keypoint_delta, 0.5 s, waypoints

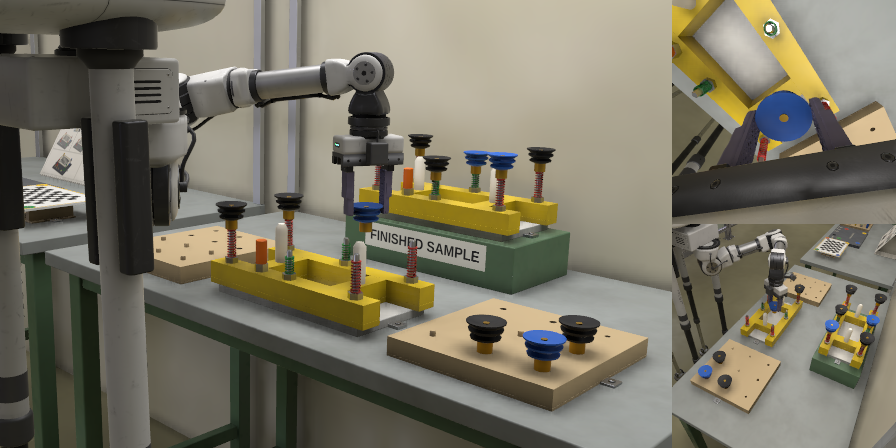R 58 264 1395, 0 100 0, 92 0 39, 55. Base. Camera 407, 0 21 98, 100 -2 0

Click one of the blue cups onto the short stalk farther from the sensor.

R470522573512500507488500497 B500500500
